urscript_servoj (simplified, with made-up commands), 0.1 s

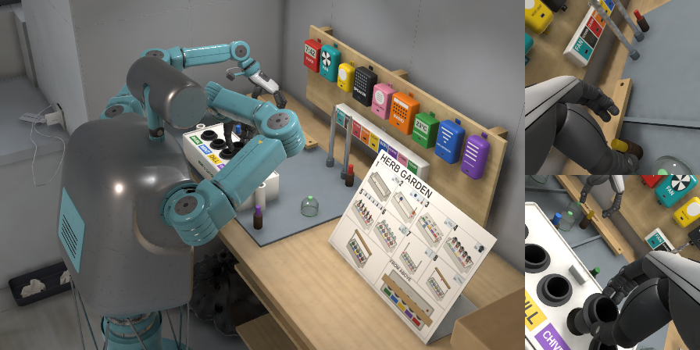R joints 127 -7 -89 100 74 -87 94, 431 142 167, 0 0 -100, 97 26 0, 34, tips 15 20 124, 23 69 126, 6 70 125. L joints 118 53 -104 65 122 -60 -40, 654 351 119, 0 -1 -100, -71 71 -1, 58, tips 15 -10 124, 24 -83 125, 7 -84 125. Torso joints 173. Base. Camera -351 -1320 1193, 42 71 -57, 86 -50 1
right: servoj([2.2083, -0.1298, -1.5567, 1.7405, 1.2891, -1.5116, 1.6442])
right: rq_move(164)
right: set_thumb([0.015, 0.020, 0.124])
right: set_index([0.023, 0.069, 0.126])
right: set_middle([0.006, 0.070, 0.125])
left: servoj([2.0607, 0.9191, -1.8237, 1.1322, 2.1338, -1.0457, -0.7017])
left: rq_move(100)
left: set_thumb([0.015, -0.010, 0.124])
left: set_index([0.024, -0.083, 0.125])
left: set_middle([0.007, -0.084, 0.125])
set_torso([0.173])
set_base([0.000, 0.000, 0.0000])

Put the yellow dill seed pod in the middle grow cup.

right: servoj([2.2005, -0.1348, -1.5611, 1.7442, 1.2838, -1.5066, 1.6543])
right: rq_move(203)
right: set_thumb([0.016, 0.030, 0.122])
right: set_index([0.023, 0.064, 0.125])
right: set_middle([0.006, 0.065, 0.124])
left: servoj([2.0280, 0.8137, -1.8299, 0.9171, 2.2035, -1.0818, -0.8207])
